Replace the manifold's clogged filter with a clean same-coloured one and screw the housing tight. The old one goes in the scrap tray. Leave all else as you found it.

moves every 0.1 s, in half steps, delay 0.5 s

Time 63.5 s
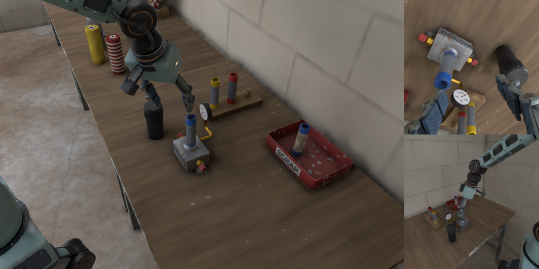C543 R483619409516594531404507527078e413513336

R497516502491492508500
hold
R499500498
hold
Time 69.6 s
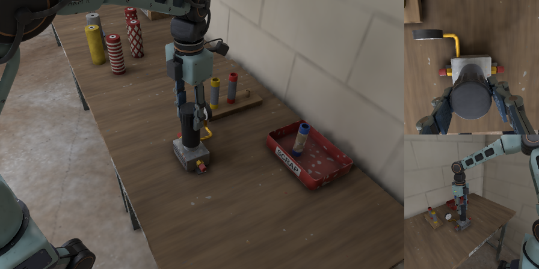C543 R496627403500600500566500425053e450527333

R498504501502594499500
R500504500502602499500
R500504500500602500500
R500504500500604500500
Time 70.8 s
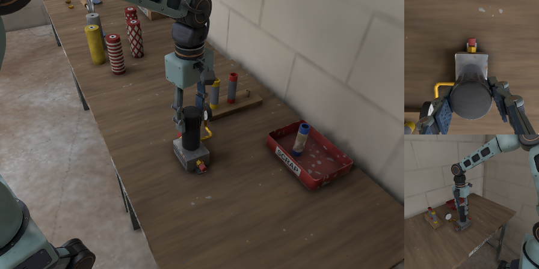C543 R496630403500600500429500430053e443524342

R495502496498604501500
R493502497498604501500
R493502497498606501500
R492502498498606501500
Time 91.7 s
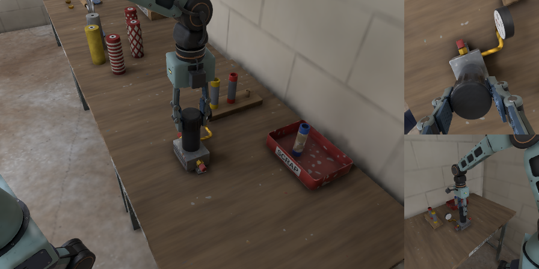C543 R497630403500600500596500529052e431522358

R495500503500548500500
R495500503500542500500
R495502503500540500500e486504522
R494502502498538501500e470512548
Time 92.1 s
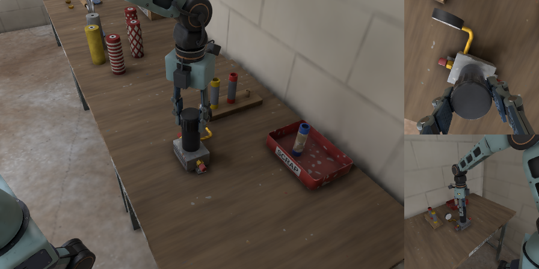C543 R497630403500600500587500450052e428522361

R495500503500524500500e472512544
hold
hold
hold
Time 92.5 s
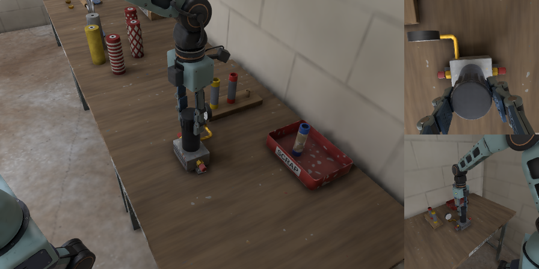C543 R497630403500600500561500421052e427523363

R500500500500500500500
hold
hold
R498500501
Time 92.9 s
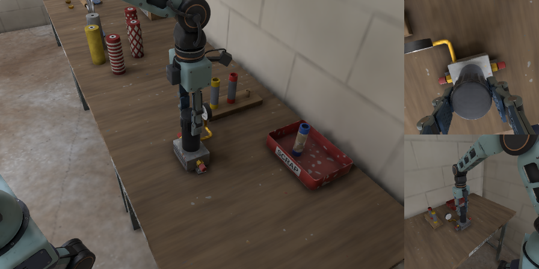C543 R497630403501600500548500412052e422524370

R498500501500498500511
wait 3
R500500500500486500500
R498500501498444501500
R498500501500408500500
R498500501501394502500
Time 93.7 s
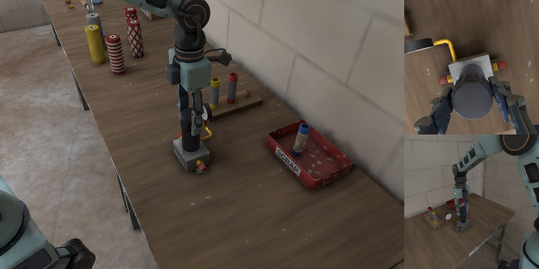C543 R496630403501600500548500413062e422524370

R499500498500392500500
R500500500500390500500
R500500500500394500500
R501498502500392500500
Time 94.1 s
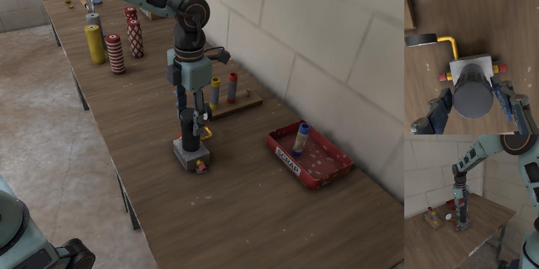C543 R496630403501600500557500418063e423524369

R500498500500392500500
R500500500501392502500
R500502500501392502500
R500500500500392500500
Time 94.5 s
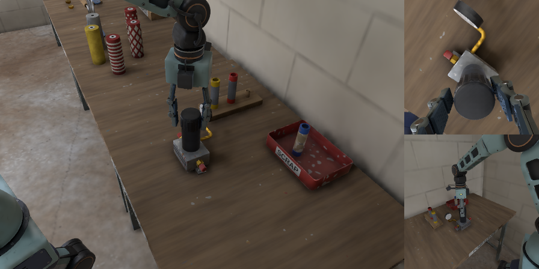C543 R496630403500600500600500494063e426523365

R499500498500394500500
R499500498500392500500
R502500499500392500500
R502498499500394500500
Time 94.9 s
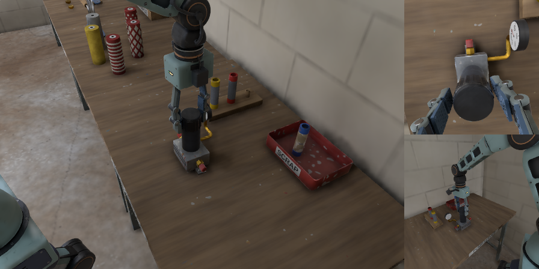C543 R496630403500600500572500569063e428522361

R501500502500392500500
R500500500500390500500
R500500500500392500500
R500500500500394500500
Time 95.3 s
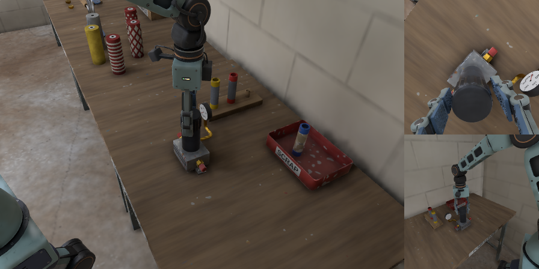C543 R496630403500600500497500600063e430522358

R500500500500392500500
R500500500498392501500
R500500500498390501500
R500500500500392500500
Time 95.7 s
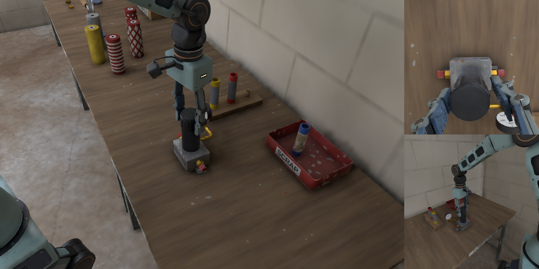C543 R496630403500600500425500566063e433522355

R500500500500394500500
R500500500500394500500
R500500500500392500500
R500500500498390501500
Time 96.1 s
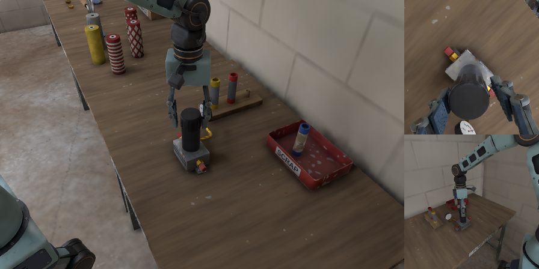C543 R496630403500600500400500490063e435522352

R500500500498390501500
R500500500501392502500
R502500499501402502500
R500500500500426500500
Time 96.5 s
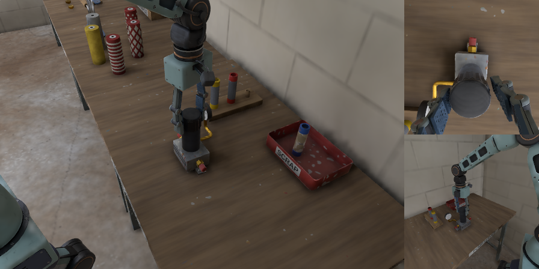C543 R496630403501600500439500421063e437522349

R500500500500448500500
R500500500500458500500
R502500499500460500500e514506485
R500502500500462500500e534514464
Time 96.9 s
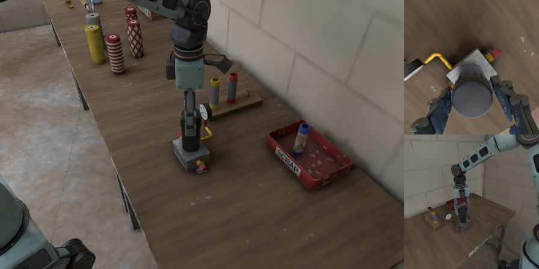C543 R496630403500600500517500401063e440522346

R500502500500476500500e532512466
R502500499500492500500
hold
R498500501500500500473
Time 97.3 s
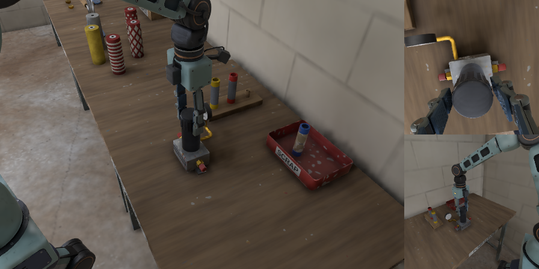C543 R496630403500600500559500420063e442523344

R500500500
hold
hold
R498500501500506500500
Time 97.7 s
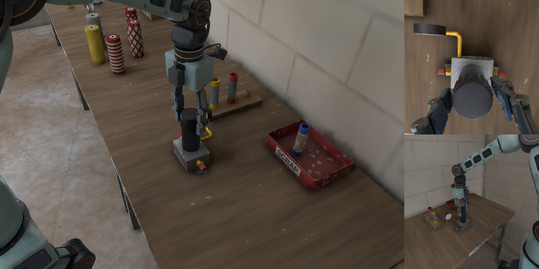C543 R496630403500600500573500432063e447525339

R498500501500540500500
R497500502500582500500
R498500501502602499500
R498500501502606499500
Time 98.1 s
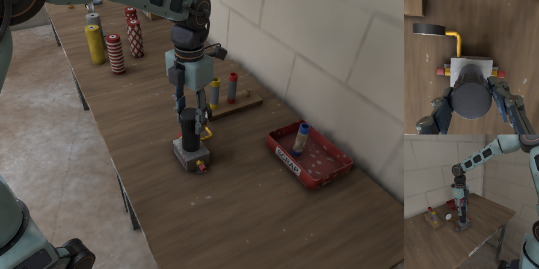C543 R496630403500600500573500432054e447525339

R498500501503608501500
R498500501503606501500
R498500501502608499500
R498500501502606499500
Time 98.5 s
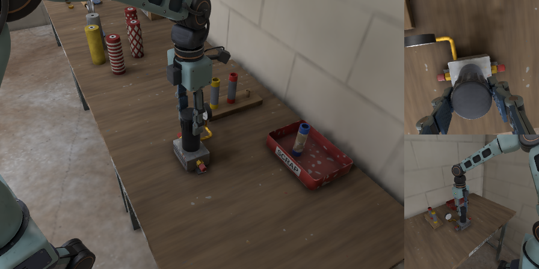C543 R496631403500600500549499413053e445524341

R497498499502604499500
R497498499502606499500
R497498499502606499500
R497498499502606499500
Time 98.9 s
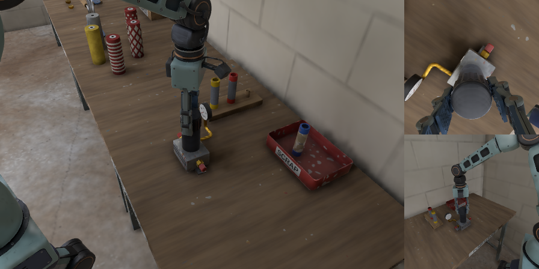C543 R496631403500600500471500404053e442523345

R496498498501608497500
R494498499501606497500
R494498499499606498500
R494498499499606498500
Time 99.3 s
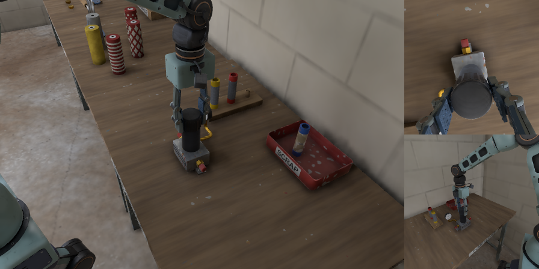C543 R496631403500600499410499456053e439522348

R493498500498606501500
R493498500498604501500
R493498500498606501500
R493498500498608501500
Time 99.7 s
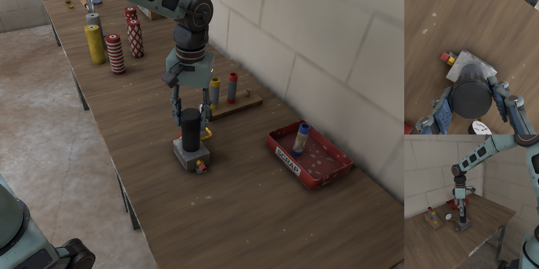C543 R497631403500600501406500535053e436522351

R491498501498606501500
R492498503498604501500
R492498503500606500500
R492498503501606502500
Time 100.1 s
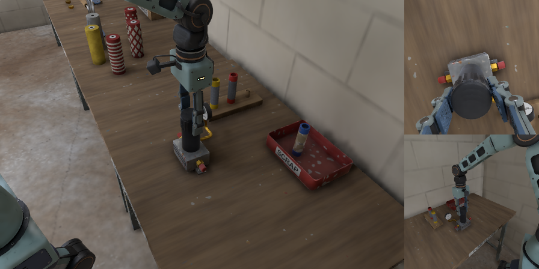C543 R497631403500600501460500592053e434522354

R492498503501606502500
R492498503501604502500
R493498505501588502500
R493498505501570502500
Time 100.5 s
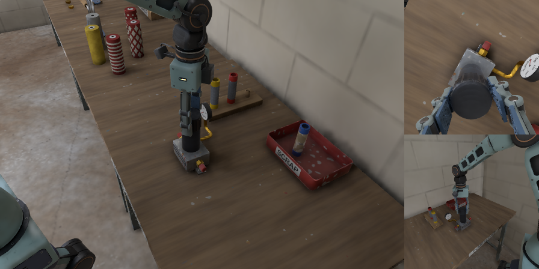C543 R497631403501600500539500592053e432522357

R493498505501546502500
R494498502501530502500
R494498499500522500500
R493498497498522501500
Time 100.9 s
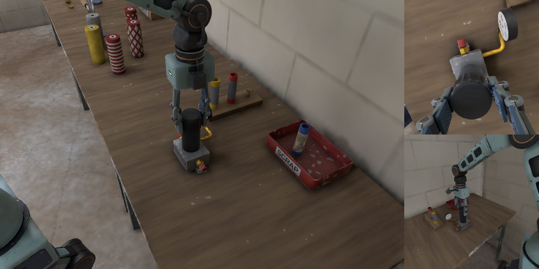C543 R497631403501600500589499545053e429522360

R494498495498520501500
R493498493498520501500
R492498496499520503500
R492498496499520503500
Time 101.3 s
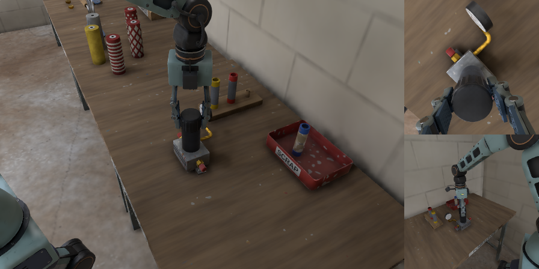C543 R497631404500600500600500500053e428522362

R498498501500494500500
hold
R499498503
hold
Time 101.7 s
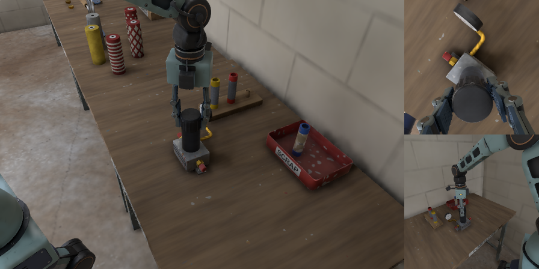C543 R497631404501600501599499485052e428522362

hold
R499498503502514499500
R499498503502530499500
R498498501500526500500
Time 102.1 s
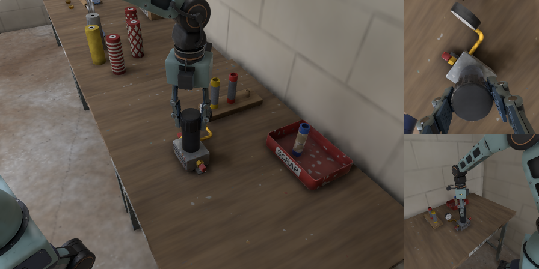C543 R497631403501600500599499483052e428522362

hold
hold
R499500498500500500500
hold
hold
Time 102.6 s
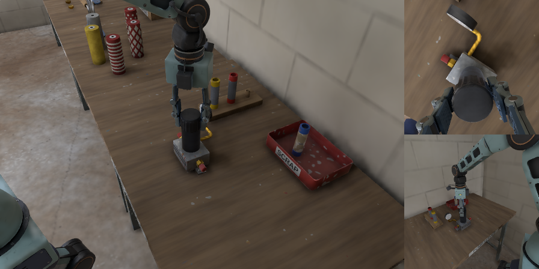C543 R497631404502600501597498477053e427522363

hold
R500500500
hold
hold
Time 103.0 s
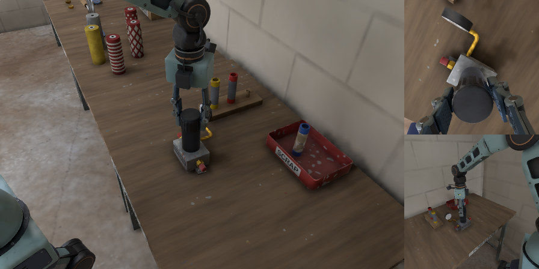C543 R497631404502600501596498471053e427522363

hold
R500500500500500500516
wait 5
R499476498499502503509
R498452497
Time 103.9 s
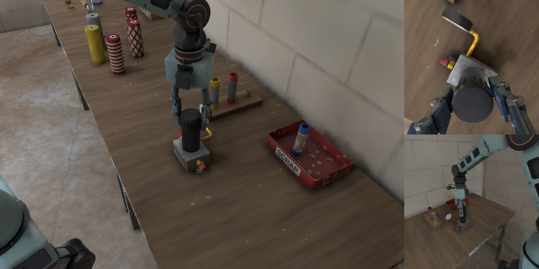C543 R497631404502600501596498471061e427522363

R497430495501502502500
R494420495504500495540
R489424491510500486540
R482436488515500480540
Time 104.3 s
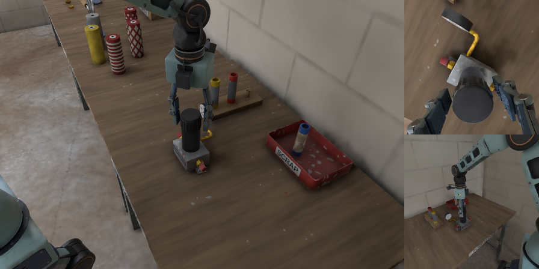C543 R497631404501600500596499470069e427522363

R481454486517500476540
R482464488516500477529
R486474490513500484500
R491482494509500489500
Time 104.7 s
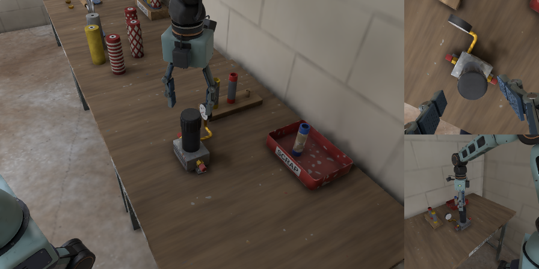C543 R497617403502600502595498470084e423519358

R496492498505500494500
hold
hold
hold
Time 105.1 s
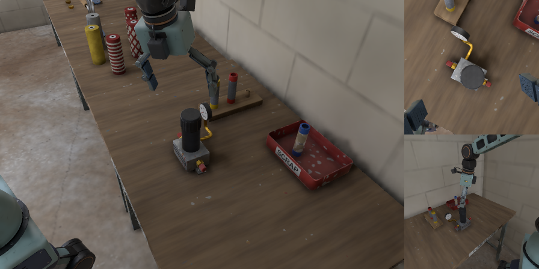C543 R493606400519597514594486469136e411513340

hold
hold
hold
hold
